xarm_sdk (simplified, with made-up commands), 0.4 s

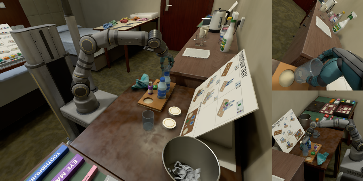R 467 312 128, 1 0 -100, 41 91 1, 44, tips 13 13 104, 18 70 105, 4 69 106. Base. Camera 687 -379 481, -44 69 -58, 86 50 -7
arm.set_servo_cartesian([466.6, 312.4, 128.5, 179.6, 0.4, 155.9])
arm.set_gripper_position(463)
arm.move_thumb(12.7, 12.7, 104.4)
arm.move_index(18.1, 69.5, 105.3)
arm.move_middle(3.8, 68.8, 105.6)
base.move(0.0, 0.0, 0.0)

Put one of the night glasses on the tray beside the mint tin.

arm.set_servo_cartesian([440.0, 306.0, 100.7, 179.9, 0.3, 155.8])
arm.set_gripper_position(308)
arm.move_thumb(13.7, 28.3, 101.7)
arm.move_index(17.6, 59.4, 104.3)
arm.move_middle(4.1, 60.5, 104.2)
base.move(0.0, -0.1, 0.0)
